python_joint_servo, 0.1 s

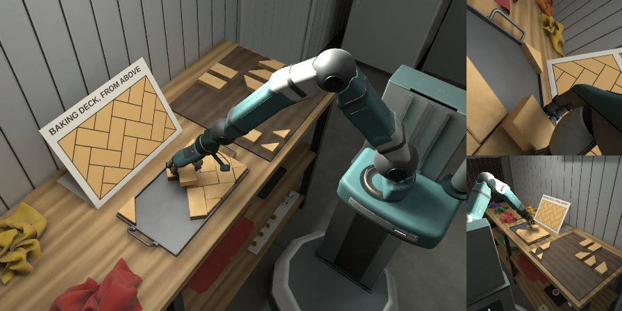R joints 62 34 107 -2 -27, 340 -525 68, -19 -23 -96, 76 -65 0, 48, tips 15 15 124, 21 77 125, 5 78 125. Torso joints 639. Base. Camera 921 92 1114, -52 -39 -76, -62 78 3
arm.servo_j([1.077, 0.590, 1.874, -0.027, -0.473])
arm.gripper.move(0.048)
arm.move_thumb(0.015, 0.015, 0.124)
arm.move_index(0.021, 0.077, 0.125)
arm.move_middle(0.005, 0.078, 0.125)
torso.move(0.639)
base.move(0.000, 0.000, 0.000)

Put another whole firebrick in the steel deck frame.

arm.servo_j([1.079, 0.585, 1.878, -0.027, -0.474])
arm.gripper.move(0.033)
arm.move_thumb(0.016, 0.039, 0.119)
arm.move_index(0.020, 0.061, 0.122)
arm.move_middle(0.005, 0.070, 0.123)
base.move(0.045, 0.000, 0.000)
